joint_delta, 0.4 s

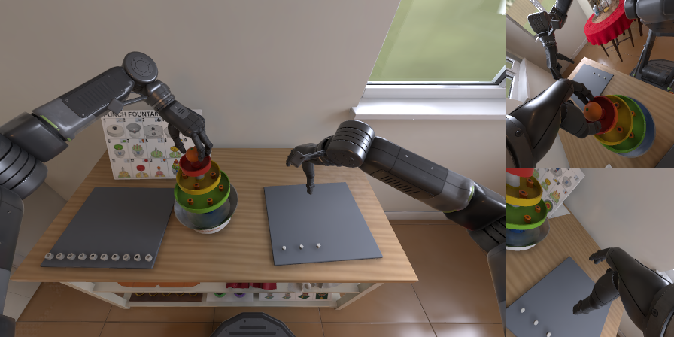R joints 62 45 -63 115 50 -76 43, 475 -139 1011, 0 0 -100, 94 34 0, 96, tips 15 -11 123, 23 105 124, 6 105 126, -10 40 66, -21 39 60. L joints 86 36 -78 69 120 -91 -77, 501 168 1079, -1 0 -100, 37 93 0, 47, tips 15 -16 124, 24 -78 125, 6 -78 125, -10 -41 63, -21 -40 56. Torso joints 367. Base. Head 0 46. Camera 75 0 1460, 69 0 -72, 0 -100 0

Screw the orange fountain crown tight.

R497500499500497502501500i500501500m500500500r500500499l500500500 L535532514562523481554501t500500500i500500500m500500500r500500503l500500503 T502 B500500500
